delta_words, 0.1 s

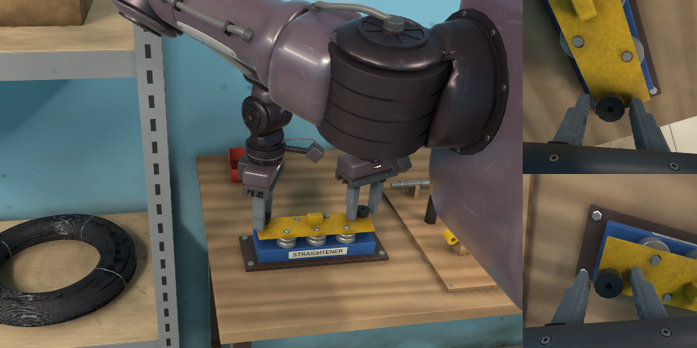R 208 581 886, 0 100 0, -87 0 -50, 41. L 20 580 856, 0 100 0, -28 0 -96, 40. Base. Camera 656, 2 50 87, 100 -3 0

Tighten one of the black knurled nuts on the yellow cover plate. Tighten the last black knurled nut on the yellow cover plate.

R right 0 tipaway 0 L right 0 tipaway 0 B500500500
